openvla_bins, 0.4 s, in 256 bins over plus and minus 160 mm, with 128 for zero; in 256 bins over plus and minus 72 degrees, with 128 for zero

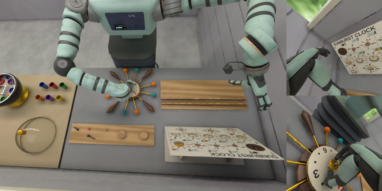R -81 -45 924, 7 35 93, 28 -91 32, 19, tips 13 17 90, 14 61 92, 5 37 54. L 370 2 531, 6 35 93, -57 -75 32, 81, tips 13 28 92, 18 -107 92, 4 -108 93. Base. Camera 1619, -6 -35 -93

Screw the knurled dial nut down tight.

128 128 128 122 96 45 62 128 128 128 128 128 128 128 128 131 128 128 128 128 128 128 255 128 128 128 128 128 128 128 128 128 128 128 128
